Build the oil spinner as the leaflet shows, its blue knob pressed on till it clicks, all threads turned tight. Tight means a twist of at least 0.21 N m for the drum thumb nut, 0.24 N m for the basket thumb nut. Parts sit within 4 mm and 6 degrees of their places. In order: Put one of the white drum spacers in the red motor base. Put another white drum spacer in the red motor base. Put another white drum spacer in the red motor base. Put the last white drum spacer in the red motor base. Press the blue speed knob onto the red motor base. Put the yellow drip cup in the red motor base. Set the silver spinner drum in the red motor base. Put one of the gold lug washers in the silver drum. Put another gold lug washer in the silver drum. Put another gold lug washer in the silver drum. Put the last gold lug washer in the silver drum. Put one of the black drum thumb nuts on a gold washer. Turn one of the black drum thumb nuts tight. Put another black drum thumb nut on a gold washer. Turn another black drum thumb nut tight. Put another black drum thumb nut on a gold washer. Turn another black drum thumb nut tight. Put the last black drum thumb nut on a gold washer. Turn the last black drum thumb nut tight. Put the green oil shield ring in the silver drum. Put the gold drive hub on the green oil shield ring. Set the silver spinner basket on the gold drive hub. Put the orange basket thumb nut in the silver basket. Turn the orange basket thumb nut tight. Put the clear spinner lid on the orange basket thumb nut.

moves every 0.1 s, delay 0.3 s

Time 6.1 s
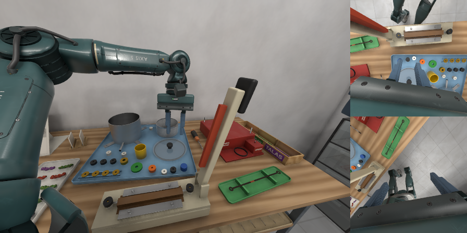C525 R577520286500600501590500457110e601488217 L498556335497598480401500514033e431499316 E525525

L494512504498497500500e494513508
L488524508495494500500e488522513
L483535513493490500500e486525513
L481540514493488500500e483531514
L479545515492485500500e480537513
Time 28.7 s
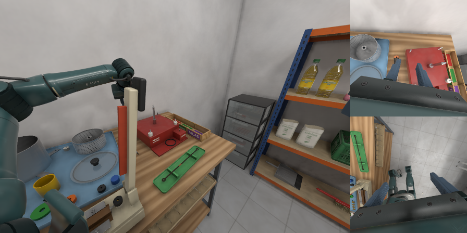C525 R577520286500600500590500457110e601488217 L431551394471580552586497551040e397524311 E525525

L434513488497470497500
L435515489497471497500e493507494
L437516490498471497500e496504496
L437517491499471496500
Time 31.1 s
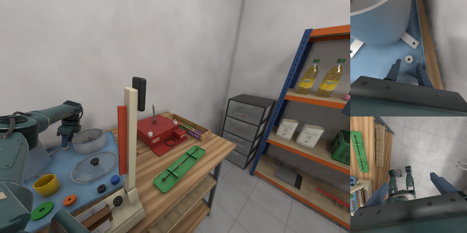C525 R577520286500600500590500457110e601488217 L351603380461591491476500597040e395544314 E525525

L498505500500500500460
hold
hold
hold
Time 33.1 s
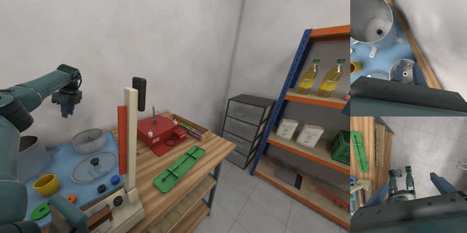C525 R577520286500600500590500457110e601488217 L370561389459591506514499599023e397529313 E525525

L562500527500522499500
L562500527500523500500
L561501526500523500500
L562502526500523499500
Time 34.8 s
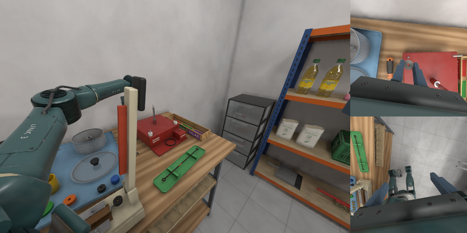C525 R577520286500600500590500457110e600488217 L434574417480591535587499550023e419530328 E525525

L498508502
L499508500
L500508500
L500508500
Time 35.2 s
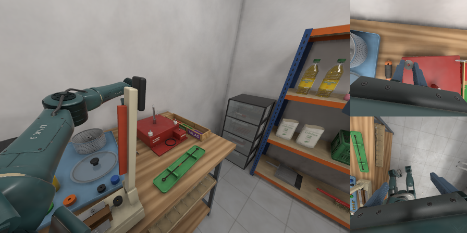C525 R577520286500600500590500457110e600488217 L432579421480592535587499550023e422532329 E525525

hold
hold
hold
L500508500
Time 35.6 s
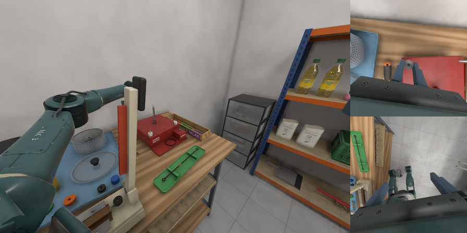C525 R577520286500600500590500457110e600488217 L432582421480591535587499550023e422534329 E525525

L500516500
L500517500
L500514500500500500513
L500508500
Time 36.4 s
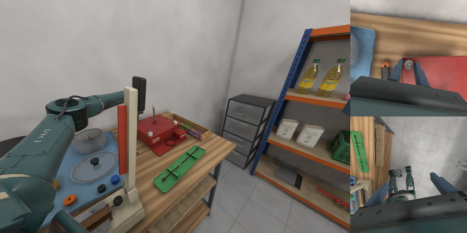C525 R577520286500600500590500457110e600488217 L432590421480591535587499550036e421537329 E525525

L501473500500500500504
L501471500500497501500
L500477500500495501500
L499488500
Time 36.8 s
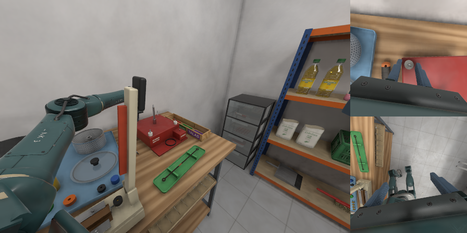C525 R577520286500600500590500457110e600488217 L432587421480592535587499550036e421536329 E525525

L499496500500499500500
hold
hold
hold
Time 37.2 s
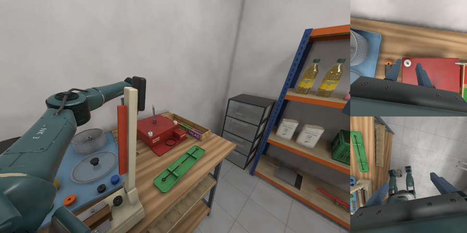C525 R577520286500600500590500457110e600488217 L432577421478591534584500554040e423532329 E525525

hold
B500499502
B501495509
B502490518
B502486527
B503481535
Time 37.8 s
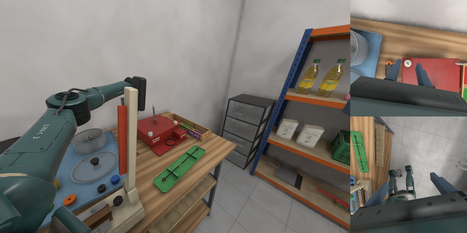C525 R577520286500600500590500457110e600488217 L432577421478591534584500554040e424532329 E525525

B505476543
B506472549
B506470554
B507468559
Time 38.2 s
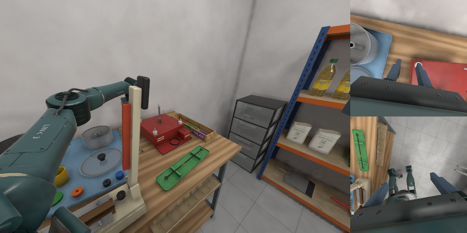C525 R577520286500600500590500457110e602488219 L432577421478591534584500554040e423532328 E525525

B507466563
B508465566
B508464566
B508464565
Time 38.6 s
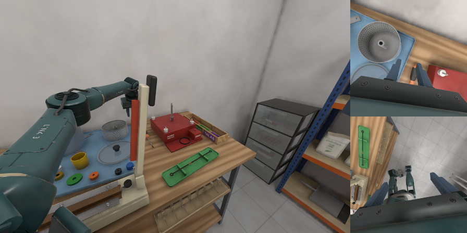C525 R577520286500600500590500457110e603488220 L432577421478591534584500554040e423532327 E525525

B507466563
B507468560
B506470555
B506473550
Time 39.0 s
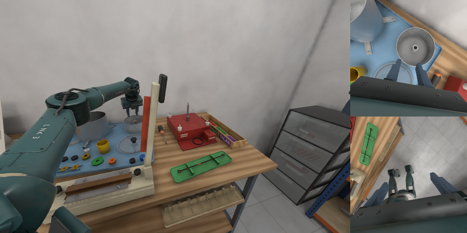C525 R577520286500600500590500457110e600487217 L432577421478591534584500554040e424532329 E525525

B505477543
B503481535
B502485527
B502490518
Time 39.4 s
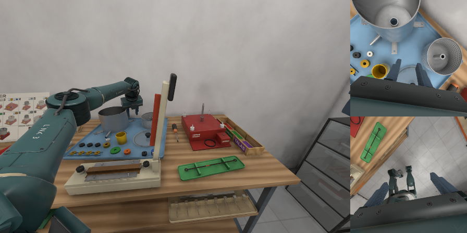C525 R577520286500600500590500457110e600488217 L432577421478591534584500554040e423532330 E525525

B501495509
hold
hold
hold
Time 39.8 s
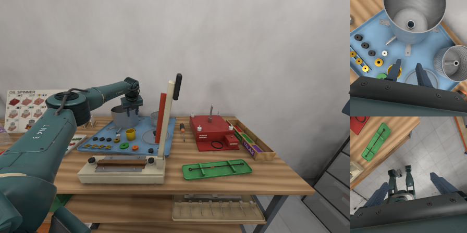C525 R577520286500600500590500457110e600488218 L432577421478591534584500554040e423532330 E525525

hold
L490505492500499500500
L479511483
L468516476500499500500
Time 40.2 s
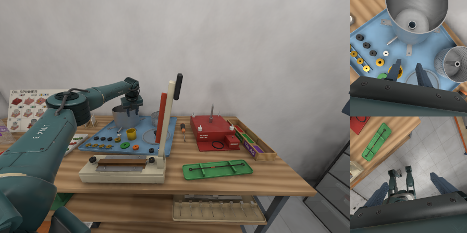C525 R577520286500600500590500457110e600488217 L432577421478591534584500554040e424532329 E525525

L465520472
L467525474
L473528480
L484527489
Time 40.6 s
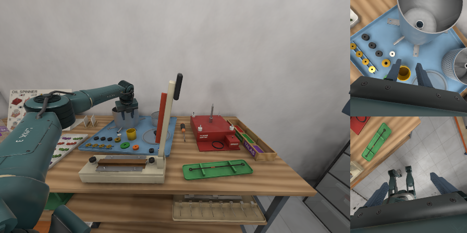C525 R577520286500600500590500457110e600488217 L422582413477591534583500555040e406534321 E525525

L493522496
L498512500
hold
hold
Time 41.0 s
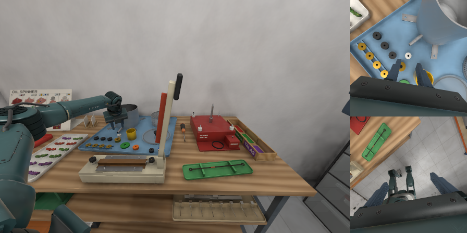C525 R577520286500600500590500457110e601488217 L412594405478591534584500555040e398539316 E525525

hold
L498510505500501500500
L496520509
L495524510
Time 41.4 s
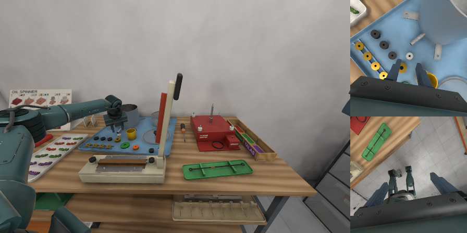C525 R577520286500600500590500457110e600488217 L412596405477591534583500555040e398539316 E525525

L496522509
L496517507
L497511505
L498507503
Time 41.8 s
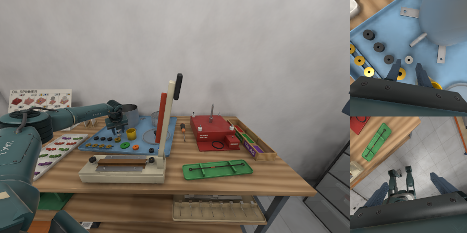C525 R577520286500600500590500457110e600488217 L410605410478591534584500554040e402542319 E525525

L499505502500500500460
hold
hold
hold
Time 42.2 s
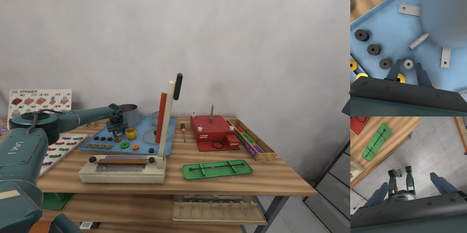C525 R577520286500600500590500457110e600488217 L409609411478591534584500554040e403544321 E525525

hold
hold
L500497500
L501485499
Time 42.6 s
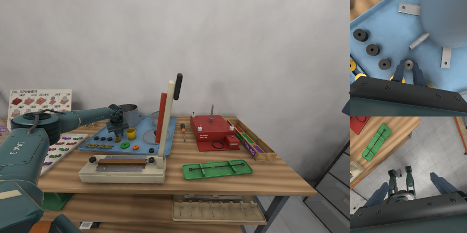C525 R577520286500600500590500457110e600488217 L409609411478591534584500554022e403544321 E525525

L503471498500501500500
L508458493e494482494
L514450488
L519446486499501500500
L520446485499502500500
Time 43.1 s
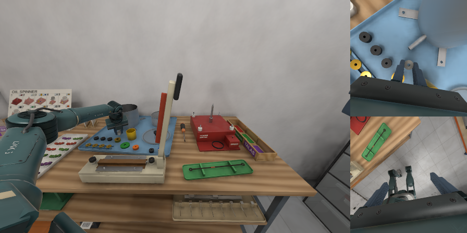C525 R577520286500600500590500457110e600488217 L410600410478591534584500554022e401539319 E525525

L520445485500502500500
L519446485500502500500
L520445485499503500500
L520445485499503500500
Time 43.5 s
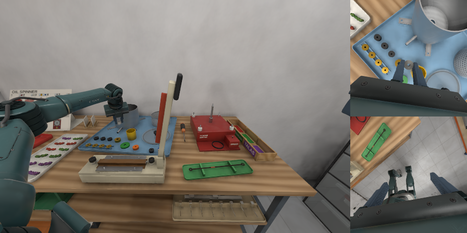C525 R577520286500600500590500457110e600488217 L417579405479591535585500552022e400534316 E525525

L521445485500503500500e510476499
L520446485500503500500
L518448486500503500500
L516455487499503500500
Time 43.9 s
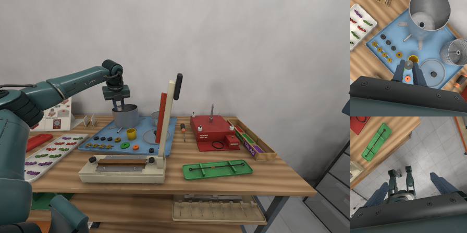C525 R577520286500600500590500457110e600488217 L426552397480591536588500548022e402524315 E525525

L513465490500503500500
L509475494500502500500
L504488497
L501497499
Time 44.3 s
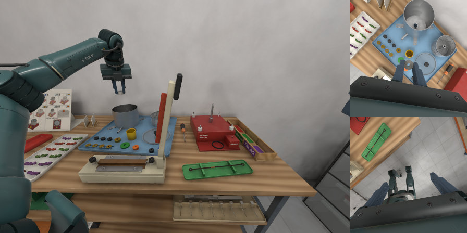C525 R577520286500600500590500457110e600488217 L434530391482591536590500544022e408515315 E525525

hold
hold
hold
hold
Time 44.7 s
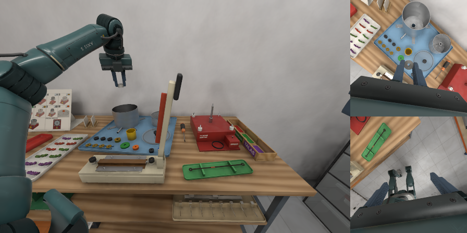C525 R577520286500600500590500457110e600488217 L436526390482591536590501543022e410513315 E525525

L500501501
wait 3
R500499500 L500499500
R500494500e500494500 L500494500e499493499
R500488500e500487500 L500488500e499486499
R500482500e500482500 L500482500e499481499
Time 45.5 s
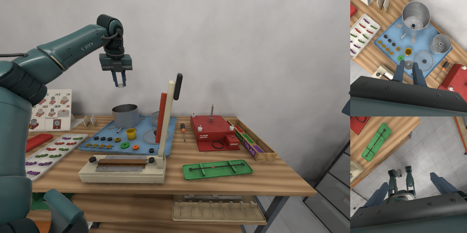C525 R577520286500600500590500457110e600488217 L436526390482591536590500543022e410513316 E525525

R500478500e499479500 L500478500e501479500
R500473500e498478501 L500473500e503477500
R500476500e499480501 L500476500e502478500
R500480500e500480500 L500480500e500480500
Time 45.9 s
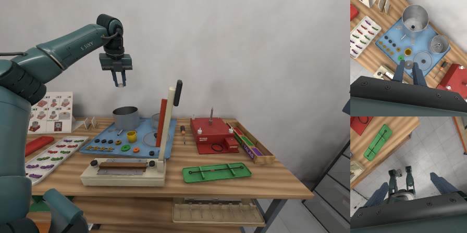C525 R577519286500600501590500457110e600489217 L436525390482591537590500543022e410514315 E525525

R500481500e500480500 L501481500e499481500
R500480500e500480500 L500480500e499480500
R500480500e500480500 L500479500e499479500
R500480500e500480500 L500480500e499480500
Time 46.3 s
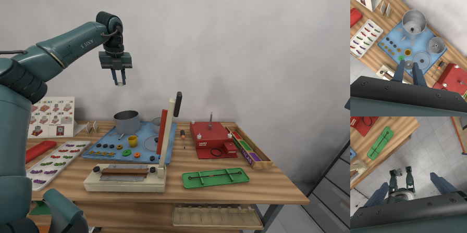C525 R577518286500600500590500457110e600487218 L436524390482591536590500543022e410512315 E525525

R500481500e500480500 L500481500e499480500
R500480500e500480500 L500480500e500480500
R500479500e500480500 L500479500e500480500
R500480500e500480500 L500481500e499480500
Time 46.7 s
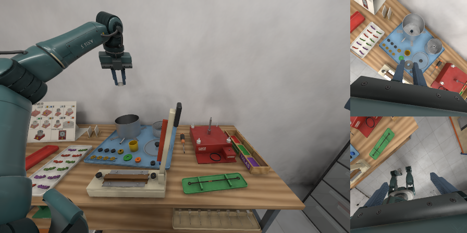C525 R577518286500600500590500457110e600488218 L436524390482591536590500543022e410513315 E525525

R500481500e500480500 L500481500e499480500
R500482500e501481500 L500481500e499481500
R500485500e502481499 L500485500e497482500
R500491500e502486499 L500491500e497488500
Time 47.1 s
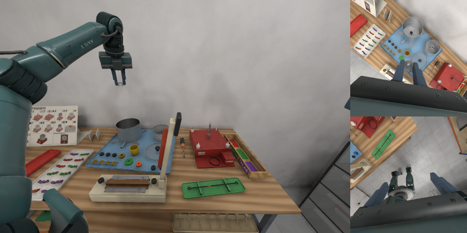C525 R577518286500600500590500457110e600488218 L436524390482591536590501543022e410513315 E525525

hold
hold
hold
hold
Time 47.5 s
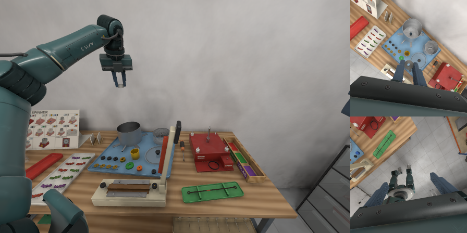C525 R577520286500600500590500457110e601488217 L436526390482591536590500543022e409513315 E525525

hold
hold
B503497497
B509492492
B514487487
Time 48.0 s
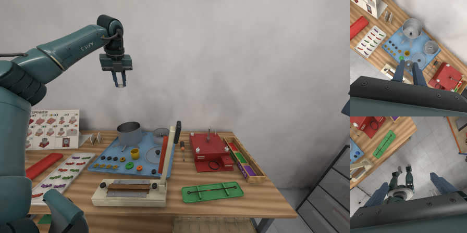C525 R577520286500600500590500457110e601488217 L436526390482591536590500543022e409513315 E525525

B519482483
B523477480
B527473476
B531470473
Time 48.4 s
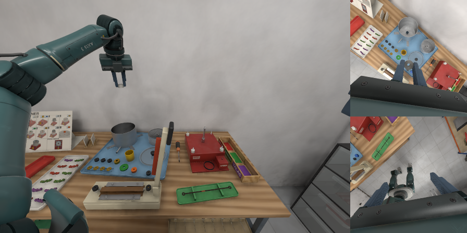C525 R577520286500600500590500457110e599488218 L436526390482591536590500543022e408513314 E525525

B533468470
B535465468
B536464467
B538462466
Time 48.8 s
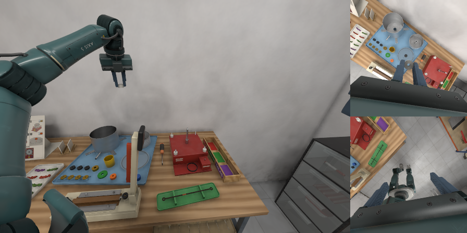C525 R577520286500600500590500457110e601488217 L436526390482591536590500543022e410513315 E525525

B537463466
B537463467
B536465468
B534467469
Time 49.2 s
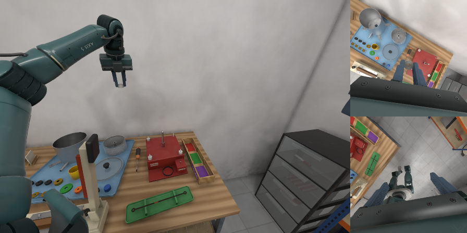C525 R577520286500600500590500457110e598488218 L436526390482591536590501543022e405513313 E525525

B530470472
B527473475
B524476479
B519481483
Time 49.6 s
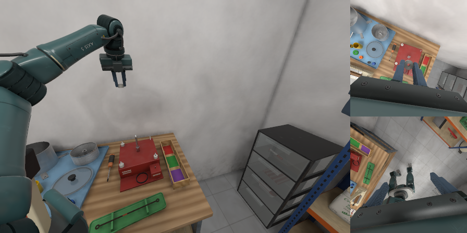C525 R577520286500600500590500457110e598488217 L436526390482591536590501543022e406513313 E525525

B515486487
B510491491
hold
hold
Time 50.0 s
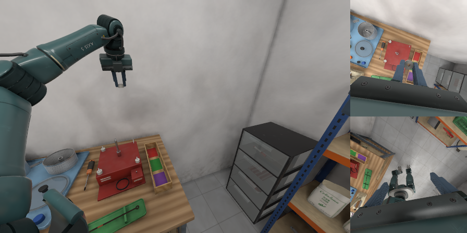C525 R577520286500600500590500457110e600488217 L436526390482591536590501543022e409513315 E525525

hold
hold
hold
L498514505
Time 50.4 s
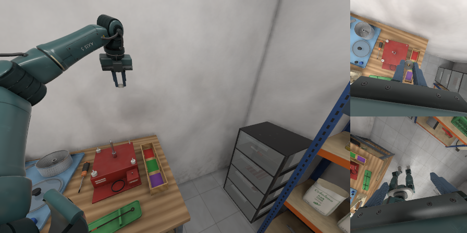C525 R577520286500600501590500457110e601488218 L436526390482591536590500543022e410513315 E525525

L494530509500499500500
L491544514
L490553516500498500500
L490558517
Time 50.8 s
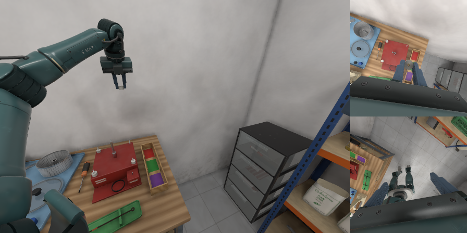C525 R577520286500600501590500457110e600488218 L435530391482591536590501543022e408514316 E525525

L490557517501499500500
L490557517
L489558518e498516504
L489559518500499500500
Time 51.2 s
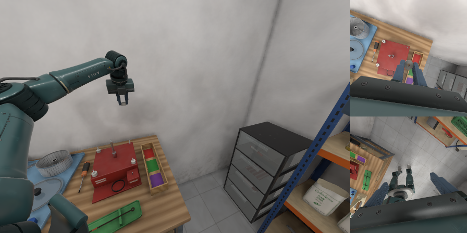C525 R577520286500600500590500457110e601488217 L431554398481591536589501545022e404524317 E525525

L490558517
L490557517
L490556517501501500500
L491555515
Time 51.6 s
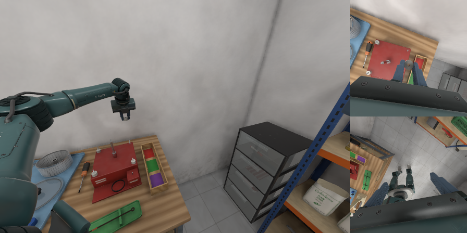C525 R577520286500600501590500457110e601488217 L426580406481592536589501546022e403532319 E525525

L493549513
L496538508
L498527503
L499513501
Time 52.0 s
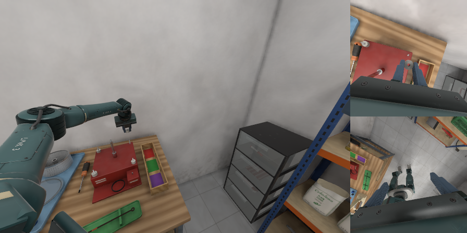C525 R577520286500600501590500457110e601488217 L422607414481591536589500546022e408543324 E525525

hold
hold
hold
hold
